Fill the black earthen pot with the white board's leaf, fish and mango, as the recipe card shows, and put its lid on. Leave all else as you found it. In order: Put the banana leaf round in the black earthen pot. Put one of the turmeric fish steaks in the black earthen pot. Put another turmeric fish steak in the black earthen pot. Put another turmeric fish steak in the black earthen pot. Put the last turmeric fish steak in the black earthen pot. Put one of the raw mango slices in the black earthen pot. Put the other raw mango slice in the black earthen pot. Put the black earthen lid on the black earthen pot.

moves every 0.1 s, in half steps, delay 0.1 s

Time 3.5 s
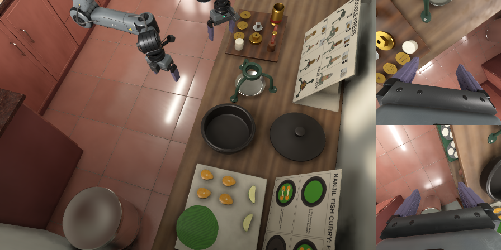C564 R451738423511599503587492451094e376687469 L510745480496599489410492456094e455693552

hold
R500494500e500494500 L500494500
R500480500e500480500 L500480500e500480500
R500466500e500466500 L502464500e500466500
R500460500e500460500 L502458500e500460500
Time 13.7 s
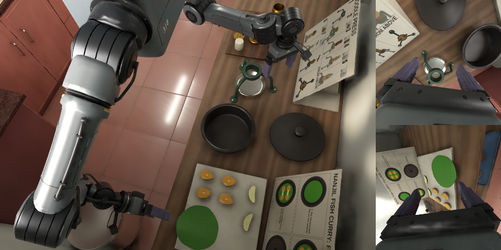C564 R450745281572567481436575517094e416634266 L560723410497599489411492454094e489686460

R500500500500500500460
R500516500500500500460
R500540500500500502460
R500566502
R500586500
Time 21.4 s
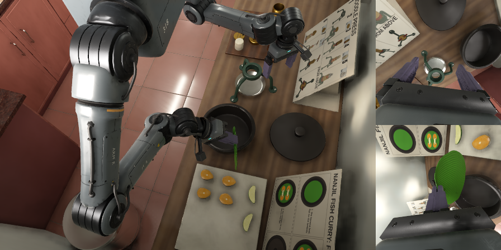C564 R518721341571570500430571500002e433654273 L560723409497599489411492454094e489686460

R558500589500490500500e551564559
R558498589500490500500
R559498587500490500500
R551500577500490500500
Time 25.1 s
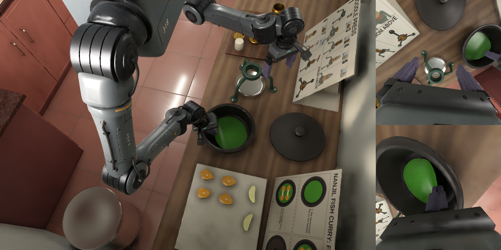C564 R498771369534594504407534487002e438677300 L560723409497599489411492454094e489686460

hold
R500496500
R494482500
R488466498
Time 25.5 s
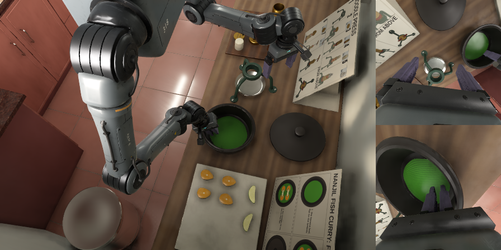C564 R498770369534594504407534488013e437676300 L560723410497599489411492454094e489686460

R486444494496494498500
R488426490490488496500
R496420486484480494500
R500422484482476492500
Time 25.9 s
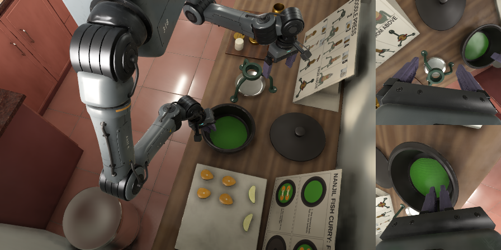C564 R496758368535594503408535482013e438673294 L560723409497599489411492454094e489686460

R502436484482478494500
R502454488486484496500
R502476494492492498500
R500492498
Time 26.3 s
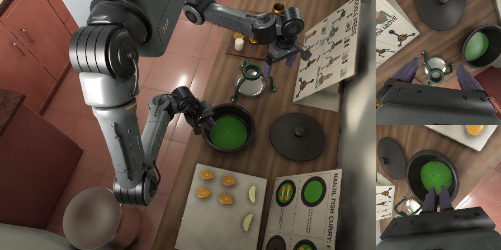C564 R496744365539592498414536464013e448672290 L560723409497599489411492454094e489686460

hold
hold
hold
R504504480492490496540
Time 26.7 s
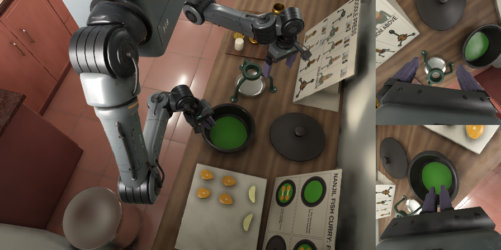C564 R496743365539592497414536463013e450672291 L560723410497599489411492454094e489686460

R509510462484478494540e516484476
R511510452480474492540
R509510452480474492540
R507512452480474492540
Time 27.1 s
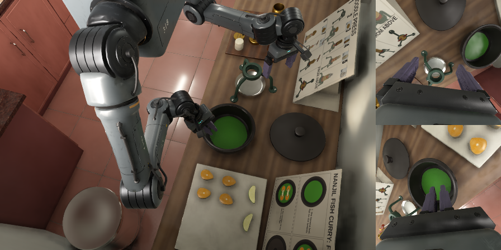C564 R497745358544590494422535448013e453669287 L560723409497599489411492454094e489686460

R509510450480474492533
R509510450480474492500
R511510452480474492500
R509510452480474492500
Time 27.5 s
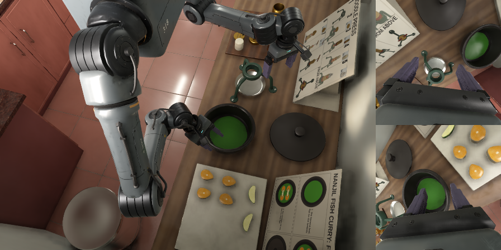C564 R499747347551585490436530429058e453665282 L560723409497599489411492454094e489686460

R509510452480474492500
R509510452480474492500
R509510452480474492500
R509510452480474492500
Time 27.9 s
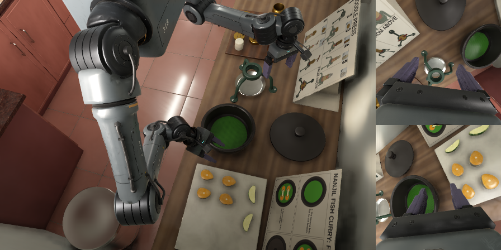C564 R501749338558581488452522415058e453660277 L560723409497599489411492454094e489686460

R509512452480474494500e506478482
R511512454480472492500
R513514454480474492500
R511520456482478494500
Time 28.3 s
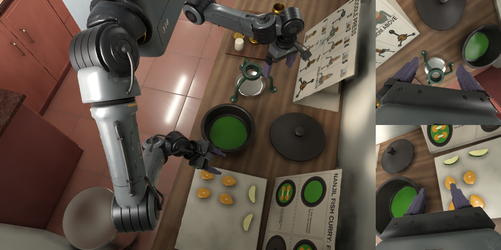C564 R504752326566574489474509404058e453656273 L560723410497599489411492454094e489685460

R513524460486482494500
R515528470492490496500e488500500
R512530480
R506520492
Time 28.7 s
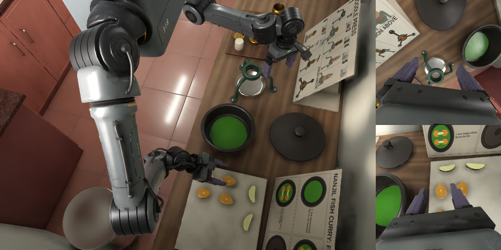C564 R507757317571570491488499401058e453655272 L560723409497599489411492454094e489685459

R504506498
hold
hold
R508518500502504502500
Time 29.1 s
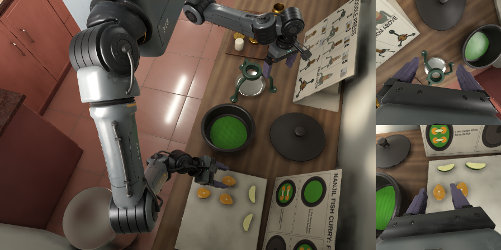C564 R507760316571570491487499401058e453655272 L560723410497599489411492454094e489685459

R516538498502508502500
R520550500500508500500
R518554498500506500500
R514546498
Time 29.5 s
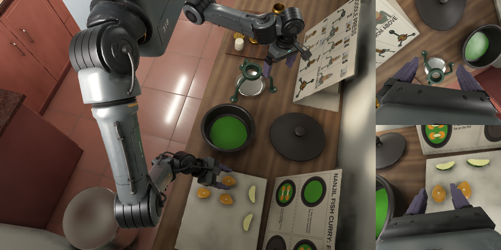C564 R510767316570571488483500401058e454660276 L560723410497599489411492454094e489685459

R508530498500502502500
R502514498
hold
R500500500
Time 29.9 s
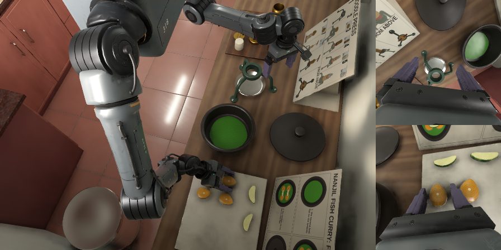C564 R513774316569571487481500402058e456663281 L560723410497599489411492454094e489685459

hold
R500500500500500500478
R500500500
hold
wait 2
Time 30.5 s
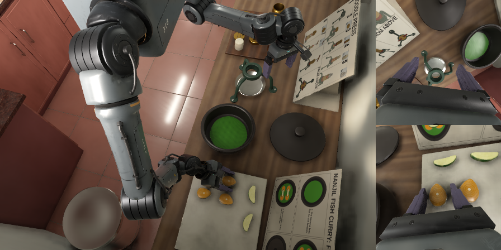C564 R513774316569571487481500402053e456663281 L560723410497599489411492454094e489685459

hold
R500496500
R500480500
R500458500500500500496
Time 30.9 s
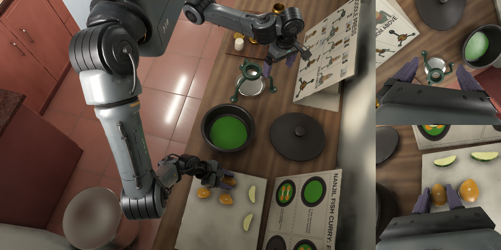C564 R513774316569571487481500402040e456663280 L560723410497599489411492454094e489685459

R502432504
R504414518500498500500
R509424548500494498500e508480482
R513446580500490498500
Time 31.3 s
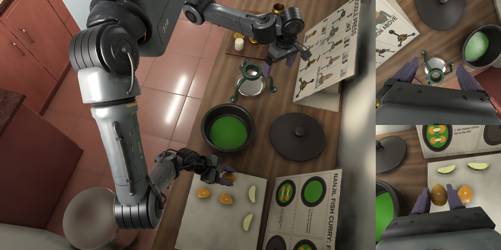C564 R513760317569571487482500402042e454656274 L560723409497599489411492454094e489685459

R518474602500486498500
R518494608500484500500
R516502610500484500500
R516502610500484500500e533542557
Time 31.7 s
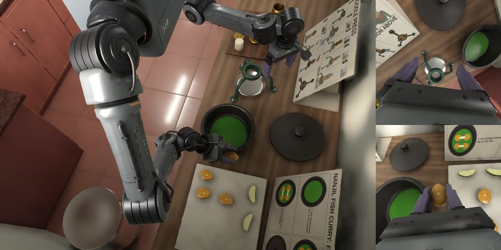C564 R516753338570571494492500400040e459662279 L560723410497599489411492454094e489685460

R516502610500484500500e537538559
R518502608502484500500e533536561
R516504606502484500500e527532560
R514502600500484500500e525528558
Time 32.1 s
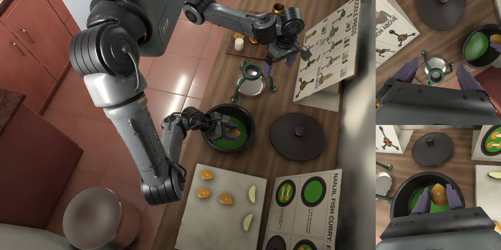C564 R520753362570571503504500400040e466670292 L560723410497599489411492454094e489685460

R511502576500488500500e519520546
R507500550500492500500
R502500524
R500500508
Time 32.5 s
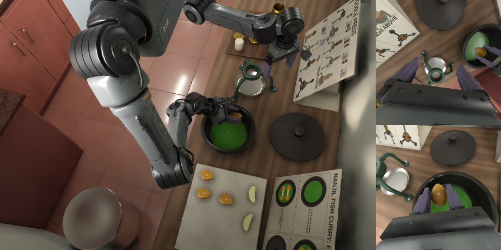C564 R522754380570571509513500401040e470675302 L560723410497599489411492454094e489685460

hold
hold
hold
R500518498
R500538498
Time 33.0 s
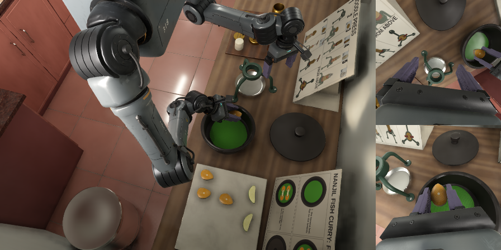C564 R522754381570571510513500401040e470675303 L560723410497599489411492454094e489685460

R500556500
R500566498
R498562498
R498550500
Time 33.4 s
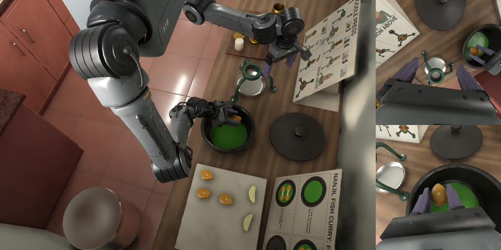C564 R522765380570571509513500401040e469678307 L560723410497599489411492454094e489686460

R498536500
R500524500
R500514500
hold
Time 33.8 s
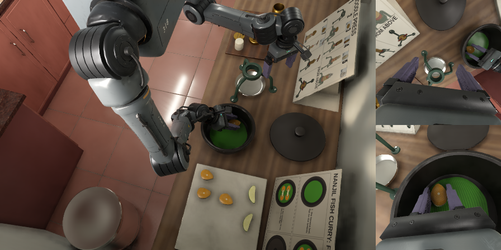C564 R522774380570571509513500401040e467680312 L560723410497599489411492454094e489685460

hold
hold
R500500498500500500512
hold
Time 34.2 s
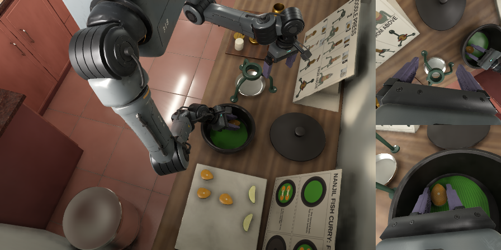C564 R522775380570571510513500401040e467680312 L560723410497599489411492454094e489685460

hold
hold
hold
hold
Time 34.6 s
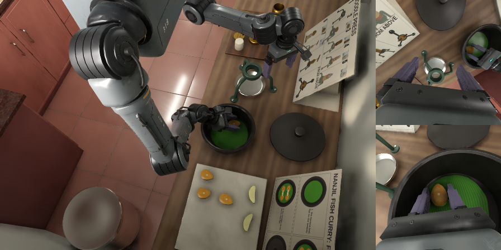C564 R522775380570571510513500401051e467680312 L560723410497599489411492454094e489686460

R500496500
R500482500
R500462500
R500436500
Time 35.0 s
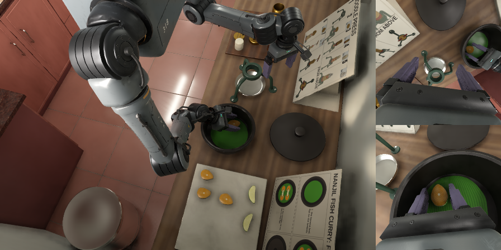C564 R522773380570571510513500401052e467679311 L560723410497599489411492454094e489686460

R500418494500502500500
R493424466500508500500e507478452
R485440436500512498500
R478468412500518498500
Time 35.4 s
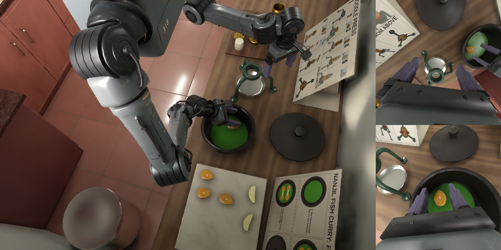C564 R521757377570571508511500401052e469675302 L560723410497599489411492454094e489686460

R474490398500524500500
R472502393500526500500
R474502394500526498500e469478457
R472502393500526500500e471476459
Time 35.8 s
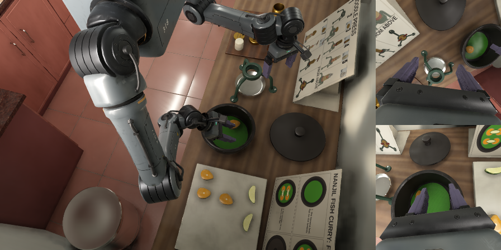C564 R516753356570571497495501400052e462670291 L560723410497599489411492454094e489686460

R472502393500526500500e469472459
R472504393498526500500e469470461
R472502393498526500500e471470463
R472502393500526500500e471468461
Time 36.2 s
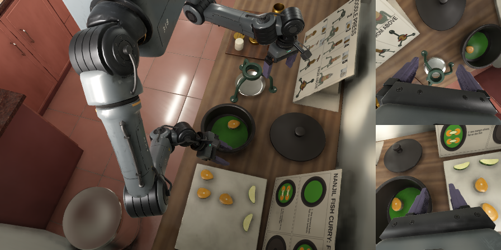C564 R510754332569571483475500403052e456664281 L560723409497599489411492454094e489685459

R472504395500524500500e473466464
R476510400500522500500e477468470
R482518410500520500500e482474478
R493526438
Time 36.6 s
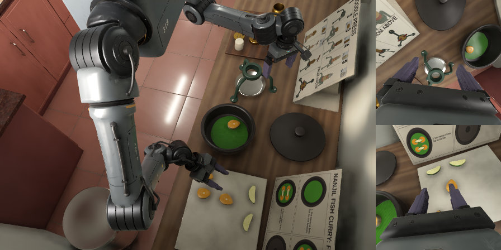C564 R504755309564571471458501409052e450657273 L560723409497599489411492454094e489686460

R503528468
R504518488
hold
hold
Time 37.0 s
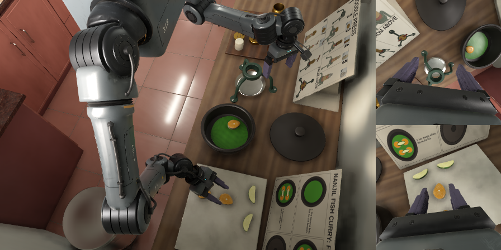C564 R503760300563571468454501411052e449655272 L560723410497599489411492454094e489686460

hold
hold
R508518496498504500506
R516538492498506500500
R520550492500506500500
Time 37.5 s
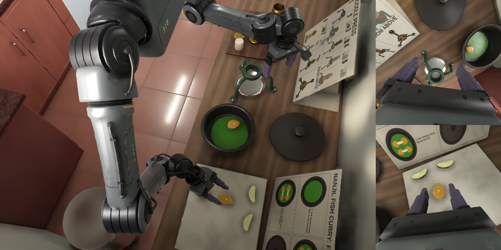C564 R504761299562571466453500412052e449656273 L560723409497599489411492454094e489686460

R518554490
R514544492500502500500
R508530496
R502516498
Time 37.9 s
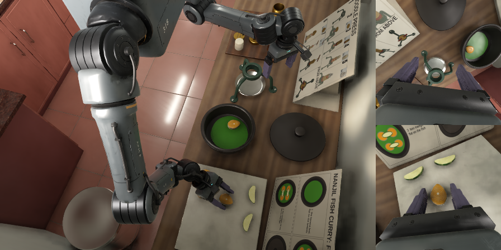C564 R508772298562570464450500413058e452662278 L560723410497599489411492454094e489686460

hold
R500500500500500502500
hold
hold
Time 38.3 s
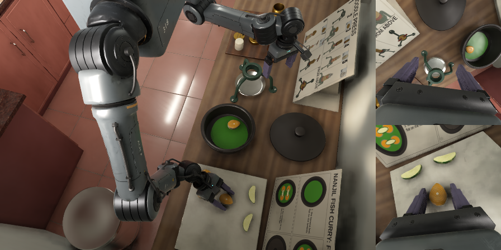C564 R508774297561571464450500413058e452663279 L560723410497599489411492454094e489686460

R498498500500500500479
hold
R500500500
hold
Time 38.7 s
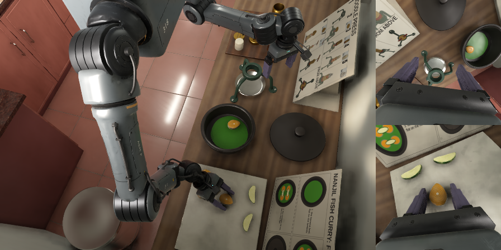C564 R508774297561571464450500413058e452663279 L560723410497599489411492454094e489686460

hold
hold
R500498502
R500484502500500500496
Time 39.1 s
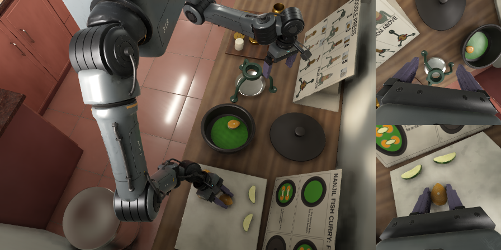C564 R508774297561571464450500413040e452663279 L560723410497599489411492454094e489686460

R500464500
R500440500
R504422508e499462466
R509422532500494498500
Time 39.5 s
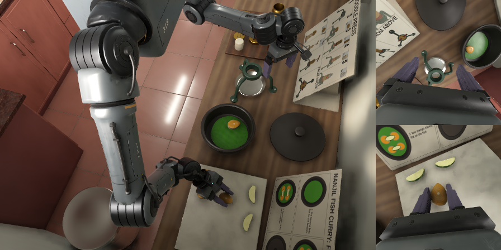C564 R508766298561571464450500413040e451659275 L560723410497599489411492454094e489686460

R517436560500486498500
R521464582500480500500
R524486596500474500500
R526498600500470498500e532530529
